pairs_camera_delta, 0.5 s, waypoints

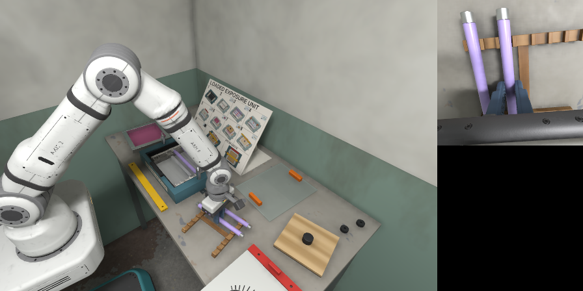R 1 250 838, 1 79 61, -65 47 -60, 15. Base. Camera 735, -1 -79 -61

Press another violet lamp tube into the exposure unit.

position x=-41 y=-79 z=-4 rotation rx=+0.2 ry=+0.7 rz=+0.4 grip=-15 | base forward=+0 left=+0 turn_left=+0.0
